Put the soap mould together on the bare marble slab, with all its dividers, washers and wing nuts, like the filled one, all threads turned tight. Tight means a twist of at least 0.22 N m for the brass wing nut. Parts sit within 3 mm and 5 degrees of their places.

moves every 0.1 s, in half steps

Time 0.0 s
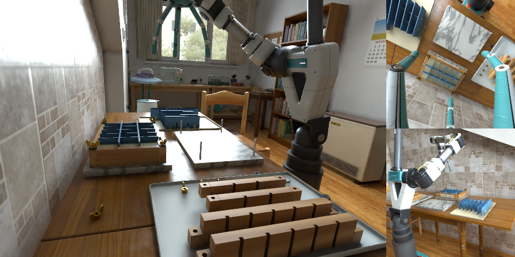C515 R490489442500600500522500402175t500404700i583548700m417548700e522432527

R504498499
R496512501500502500500t500506500i495497500m505497500
R482536504500506500500t500512500i490494500m510494500
R465568509500512500500t500512500i490494500m510494500
R450598515500518500500t500511500i491495500m509495500e470546514
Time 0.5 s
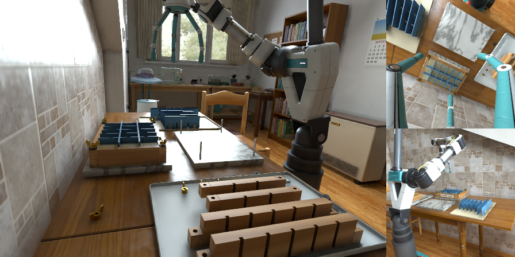C515 R488494443500600500519500402157t500415700i574542700m426542700e520434528

R439618519500524500500t500511500i490495500m510495500e469552517
R435630522500530502500t500511500i490495500m510495500e469556517
R431636523500532502500t500511500i491495500m509495500e465562509
R431638523500534502500t500511500i491494500m509494500e467564507
R431636523500532502500t500511500i491494500m509494500e466566503
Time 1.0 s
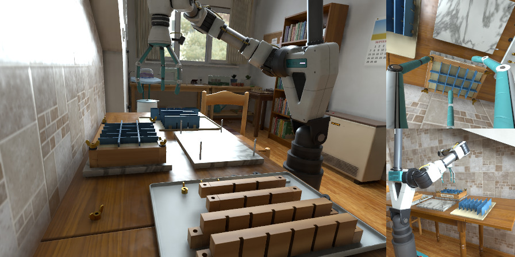C515 R474520447500600500500500400124t500433700i560535700m440535700e514445530

R435630520500530502500t500511500i490494500m510494500e469568500
R441614519500524502500t500511500i490494500m510494500e472564496
R452594516498518502500t500511500i490494500m510494500e479552498
R470562511t500511500i490494500m510494500
R485532505t500512500i490494500m510494500
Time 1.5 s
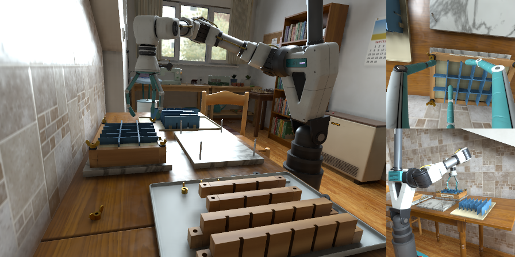C515 R462543452500600500483500401084t500452700i542524700m458524700e509456530

R496510501500502500500t500512500i490494500m510494500
Rt500512500i489494500m511494500
Rt500512500i489494500m511494500
Rt500506500i490494500m510494500
Rt500506500i495497500m505497500
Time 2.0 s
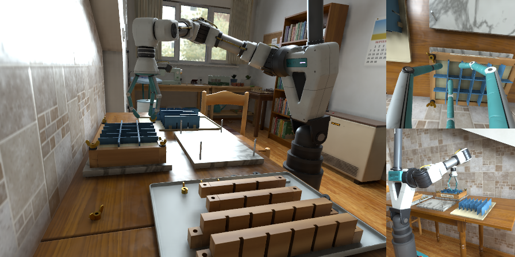C515 R462544452500600500482500402048t500469700i526515700m473515700e509457530

Rt500503499i497499499m503499499
R504496497t500511498i489494497m511494497
Rt500501500i499499500m501499500
R504494497
R504496497t500495501
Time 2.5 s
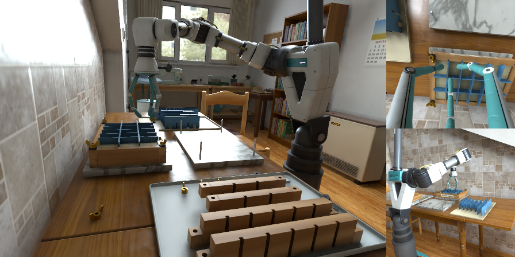C515 R462544451500600500482500402039t500474699i522513699m478513699e509457530

hold
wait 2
R504492499500500502500e495516503
R504474499e491540514
R504454499e491554516
R504436499498500502500e494554511
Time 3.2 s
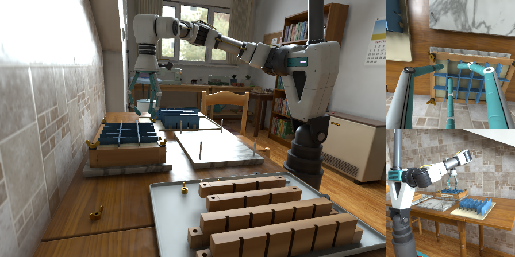C515 R462541451500600500483500402043t500472700i524513700m476513700e508461532

R504428501e500542502
R502434500e505530493
R500444500e507518486
R502452498e510512481
R502452500502500500500e512510479
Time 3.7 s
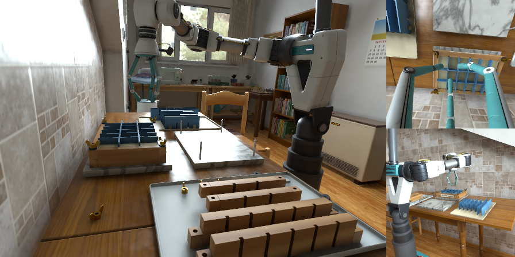C515 R462528451499600499483499402043t500472700i524513700m476513700e509466531

R502458500e513516477
Re511528475
R502490498e508534480
Re503528487
R502500498500500500500
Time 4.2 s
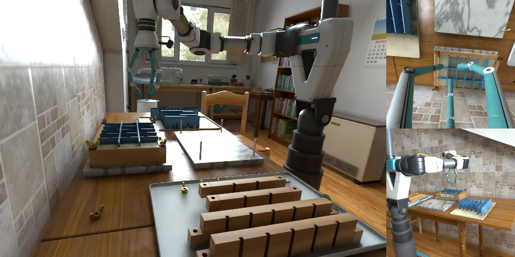C515 R462523451500600500483500402043t500472700i524513700m476513700e511471527

R502496500
hold
hold
hold
B498506506
B493516515
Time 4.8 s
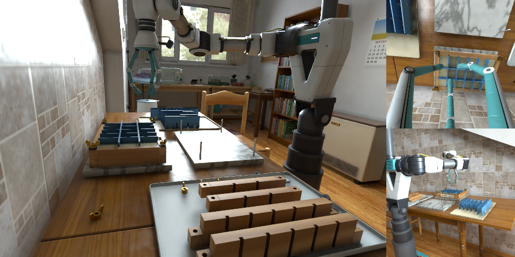C515 R462523451500600499483499401043t500472700i524513700m476513700e511471526

B488528526
B483539536
B479549545
B475556552
B473559557
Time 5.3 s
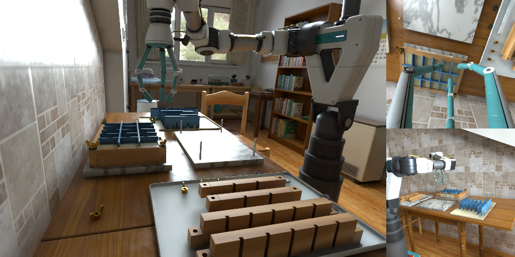C515 R482523409500600500497500400043t500472700i524513700m476513700e520471490

B471560559
B471560559
B472558557
B475554553
B479548546
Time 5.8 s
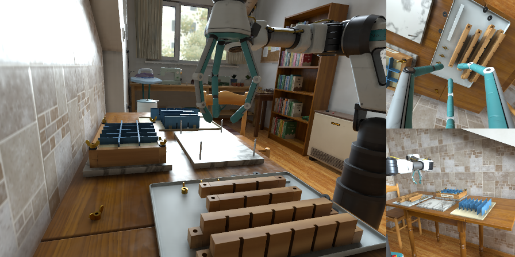C515 R520523355500600500517500401043t500472700i524513700m476513700e540471443

B483539537
B487528527
B492517517
hold
hold
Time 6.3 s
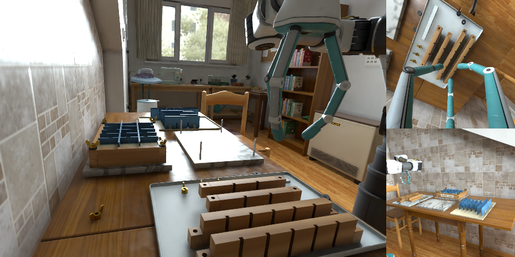C515 R540523334499600500526500403043t500472700i524513700m476513700e552471425

hold
hold
hold
hold
hold
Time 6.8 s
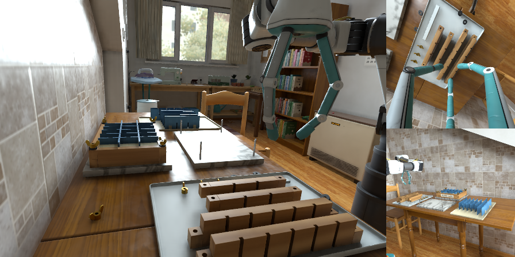C515 R539523336500600499525499403043t500472700i524513700m476513700e552471425

hold
hold
hold
R504532499
R504568499
R504616499
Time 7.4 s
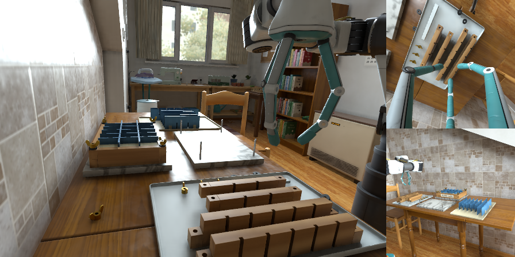C515 R540527335500600500525500403043t500472700i524513700m476513700e552473425

R504640497
R506638499
R504616499e507554505
R504572501
hold
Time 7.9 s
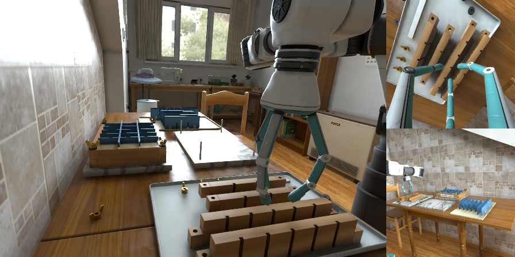C515 R540551335500600500525500403043t500472700i524513700m476513700e553486426

hold
hold
hold
R502508500502500500500
R504520499
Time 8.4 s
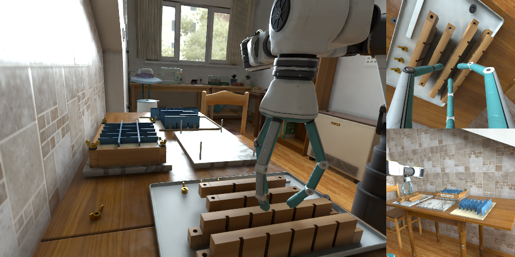C515 R540554335500600500525500403043t500472700i524513700m476513700e553486426

R504532499
R504540501
R502540502
R502534500
R502522500
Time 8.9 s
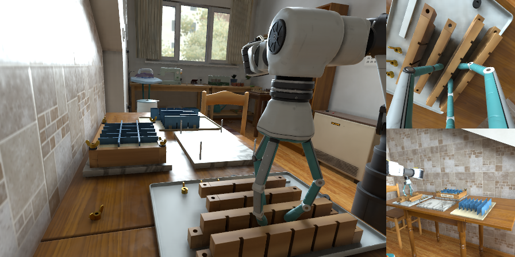C515 R540562335500600501525500403043t500472700i524513700m476513700e554490426

hold
hold
hold
hold
Rt500513500i493496500m507496500
hold
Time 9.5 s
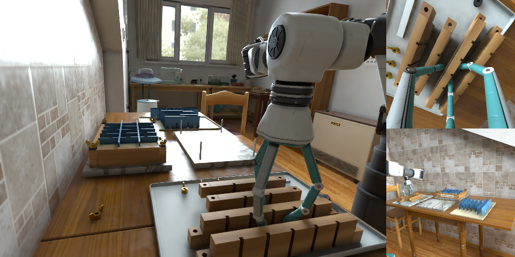C515 R540563335500600500525500403040t500475700i523513700m477513700e554491426

Rt500510500i494497500m506497500
Rt500506500i496498500m504498500
Rt500508498i495497499m505496499
Rt500511497i495495498m506495498
Rt500512496i495494498m506493498
Rt500513495i496492497m505492497
Rt500514495i496491497m505490497
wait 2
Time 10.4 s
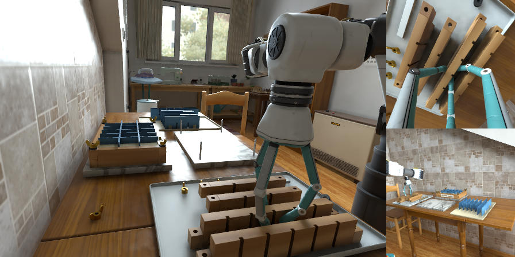C515 R540563335500600500525500403025t500484700i517511699m484511699e554491426

R504466499
R504432499
R503386504500502500500
R503362516500506500500e484436510
R504374556500520500500
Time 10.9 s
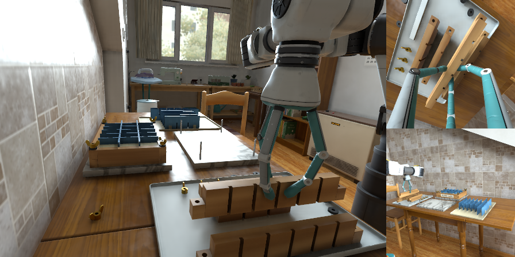C515 R540549335500600500525500403025t500484700i517511699m483511700e553485426

R506408605500534500500
R506450646502548500500
R507474666502556500500
R508490674502564500500
R509496676502568500500e491506670
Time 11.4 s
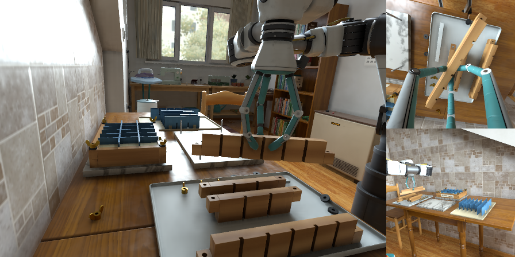C515 R541538365499600500489500401025t500484700i517511699m484511700e546482452

R509496676502572500500e502498673
R511496676502576498500e514492673
R511496676502578498500e527488674
R511498676502578498500e541484673
R510496674502576500500e553474673
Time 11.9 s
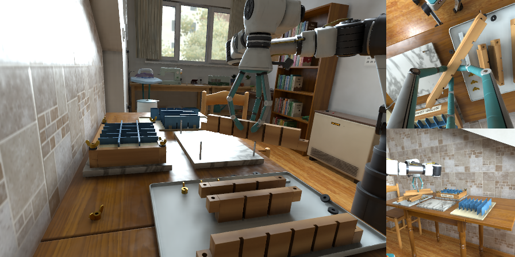C515 R542537397500600500444500417025t500484700i517511699m484511700e550481488

R510496674502574500500
R508496674502570500500
R508494674502568498500
R509496670502562500500
R510496662502554500500
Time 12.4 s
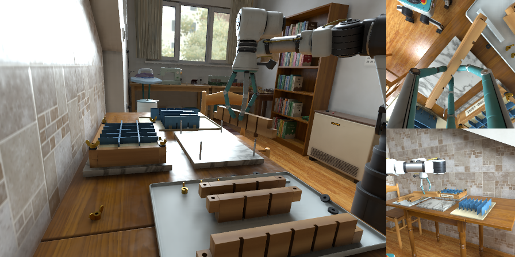C515 R544537436500600500410500457025t500484700i517511699m484511700e567473521

R508504635502542500500
R507512603502532500500
R505512560
R504508528
hold
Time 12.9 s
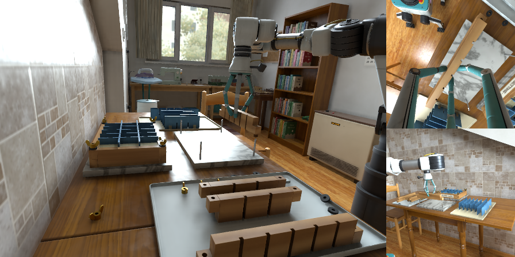C515 R545540453500600501403500474025t500484700i517511699m484511700e582465536

hold
hold
R504506501
R507516503500502498500
R507522503
R504520501
